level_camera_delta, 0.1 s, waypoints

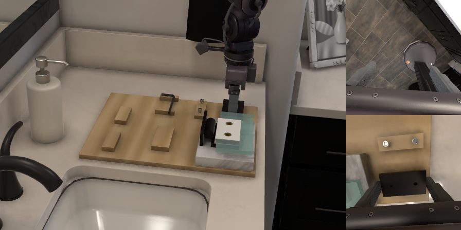R 169 661 1235, -1 100 0, 14 0 99, 90. L 409 347 398, 0 100 0, -51 0 86, 110. Base. Camera 697, 2 49 87, 100 -3 0

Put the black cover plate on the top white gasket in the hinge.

R500498500500500499490 L500500500500500500500 B500500500
